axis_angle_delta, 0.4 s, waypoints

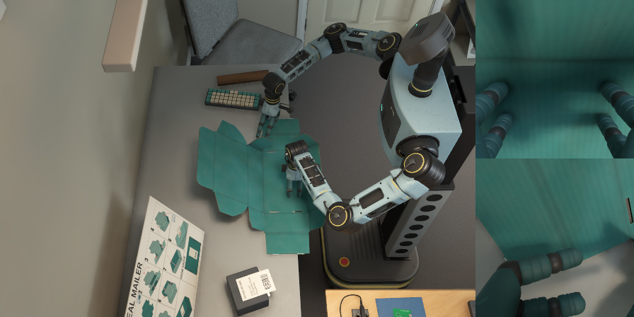R 480 -247 849, 5 9 -99, 39 92 11, 60, tips 19 16 115, 19 92 115, -19 92 115, -19 17 102. L 399 19 816, 1 0 -100, 0 100 0, 88, tips 19 52 131, 19 -52 131, -19 -52 132, -19 53 131. Base. Camera 530 951 2409, 4 -55 -83, -100 -1 -5

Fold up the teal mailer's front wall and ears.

right position: -1.4 2.2 0.0; rotation: 0.21 0.02 -0.98 4.9; gripper: 6.2; thumb: 0.0 0.0 0.0; index: 0.0 0.2 -0.2; middle: 0.0 0.0 -0.1; ring: 0.0 0.0 0.0
left position: 0.0 0.4 -1.4; rotation: 0.49 0.87 -0.07 0.7; gripper: 8.8; thumb: 0.0 0.0 0.0; index: 0.0 0.0 0.0; middle: 0.0 -0.1 0.0; ring: 0.0 -0.2 0.1
base: 0.0 0.0 0.0
